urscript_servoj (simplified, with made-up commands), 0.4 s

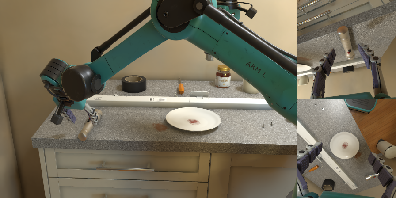R joints -6 13 111 0 90 6, 516 -128 267, 0 0 -100, 0 100 0, 116. L joints 15 62 125 35 76 -72, 784 235 69, 37 -47 -80, 79 61 0, 63. Torso joints 261. Camera -84 725 539, 69 -62 -38, -67 -74 0
right: servoj([-0.1027, 0.2273, 1.9380, -0.0003, 1.5677, 0.1015])
right: rq_move(0)
left: servoj([0.2639, 1.0826, 2.1833, 0.6081, 1.3310, -1.2520])
left: rq_move(116)
set_torso([0.261])

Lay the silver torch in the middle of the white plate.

right: servoj([-0.1027, 0.2263, 1.9378, -0.0003, 1.5676, 0.1016])
left: servoj([0.2482, 1.1770, 2.2305, 0.6055, 1.3242, -1.2268])
